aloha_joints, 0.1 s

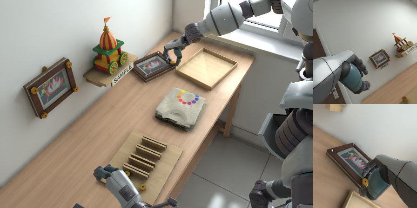R joints 107 59 -113 90 50 -39 63, 792 -425 52, -1 -2 -100, 99 -11 -1, 36, tips 21 30 153, 34 86 155, 9 86 154. L joints 122 112 -130 129 -81 -20 151, 533 471 247, 75 -15 -64, -63 13 -77, 24, tips 21 -35 153, 30 -80 155, 6 -80 155. Torso joints 490. Base. Camera 115 820 1112, 38 -60 -71, -85 -53 -1
[2.132, 1.960, -2.264, 2.247, -1.421, -0.349, 2.627, 0.21, 0.021, -0.035, 0.153, 0.030, -0.080, 0.155, 0.006, -0.080, 0.155, 1.862, 1.035, -1.974, 1.571, 0.873, -0.684, 1.092, 0.31, 0.021, 0.030, 0.153, 0.034, 0.086, 0.155, 0.009, 0.086, 0.154, 0.490, 0.000, 0.000, 0.000]

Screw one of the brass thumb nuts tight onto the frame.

[2.133, 1.963, -2.257, 2.251, -1.416, -0.345, 2.623, 0.20, 0.021, -0.035, 0.153, 0.030, -0.080, 0.154, 0.006, -0.080, 0.155, 1.913, 1.042, -2.041, 1.535, 1.063, -0.525, 0.781, 0.31, 0.021, 0.029, 0.153, 0.034, 0.086, 0.155, 0.009, 0.087, 0.154, 0.489, 0.000, 0.000, 0.000]
